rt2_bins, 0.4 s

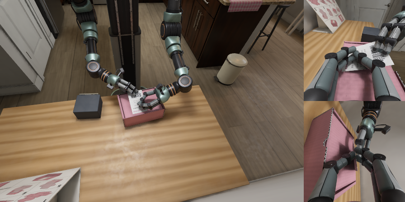R 391 -29 911, 61 75 -24, 34 2 94, 0, tips 0 -5 145, 12 7 146, -12 7 146. L 459 -8 904, 7 -94 -34, -100 -7 0, 0, tips 0 5 144, 12 -4 146, -12 -4 146. Base. Camera 868 -95 1506, -56 19 -81, 24 97 6

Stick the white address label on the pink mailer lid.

0 128 128 128 128 128 128 255 128 128 128 128 128 128 128 128 128 128 128 126 128 128 128 255 128 128 128 128 128 128 128 128 128 128 128 128
